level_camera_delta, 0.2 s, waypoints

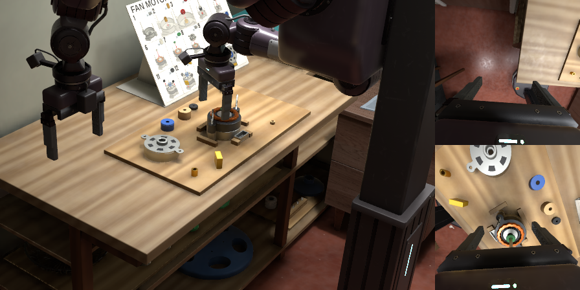R 39 849 1666, 0 100 0, -50 0 87, 106. L -231 702 1200, 0 100 0, 57 0 82, 110. Base. Camera 953, 3 50 86, 100 -6 0

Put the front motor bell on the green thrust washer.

R473506479500517500500 L500500500 B500500500
